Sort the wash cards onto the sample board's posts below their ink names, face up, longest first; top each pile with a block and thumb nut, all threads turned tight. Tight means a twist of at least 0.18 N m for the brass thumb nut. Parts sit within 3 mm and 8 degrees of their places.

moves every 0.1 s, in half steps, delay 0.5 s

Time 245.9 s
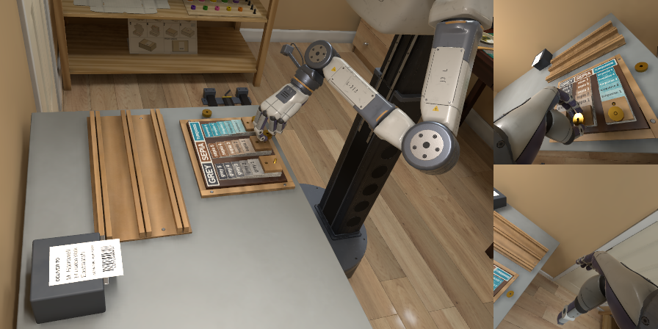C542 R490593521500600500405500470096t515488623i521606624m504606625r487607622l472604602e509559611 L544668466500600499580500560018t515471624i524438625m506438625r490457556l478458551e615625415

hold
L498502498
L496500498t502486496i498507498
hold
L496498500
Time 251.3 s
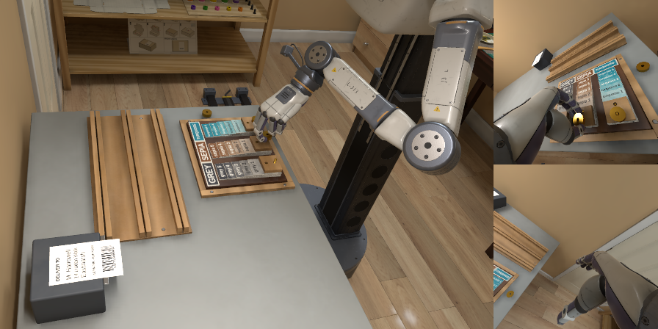C542 R490593520500600500405500470096t515488623i521606624m504606625r487607622l472604602e509559611 L544668466500600499580501560019t515471624i523437625m507438625r490457556l478458551e616625415

L500504500t502486497i499508498
L500504500
L500504500502500500500t501489497i498507498
Lt500491498i498506498m500505498
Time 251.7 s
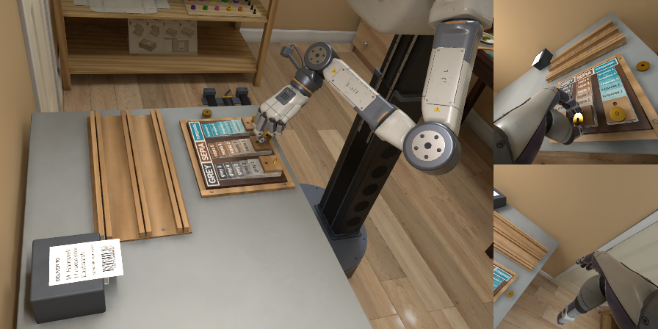C542 R490593520500600500405500470096t515488623i521606624m504606625r487607622l472604602e509559611 L544669466500600499580501560019t515471624i524437625m507438625r490457556l478458551e616625415

L500502500t500490497
L502502500t500491498i499506498
L502504500
L500504500t500489497i499507498
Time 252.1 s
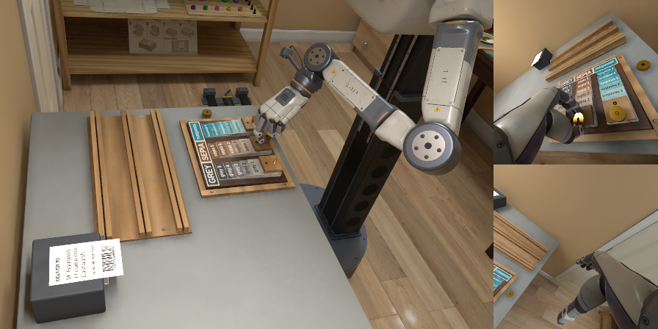C542 R490593520500600500405500470096t515488623i521606624m504606625r487607622l472604602e509559611 L544669465500600500580500560019t516471625i524437625m507438625r490457556l478458551e616625415

Lt500488497i499508498m499506498
L500504500t500486496m499507497
Lm500507497
Lt501486496
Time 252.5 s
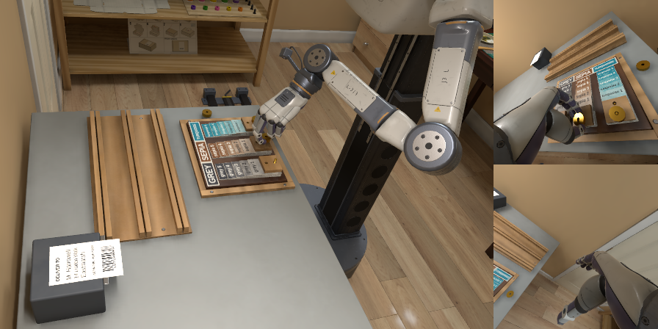C542 R490593520500600500405500470096t515488623i521606624m504606625r487607622l472604602e509559611 L543670466500600500580500560019t516471625i523436625m507438625r490457556l478458551e616625415

L500502500
hold
L500502500
L500500500
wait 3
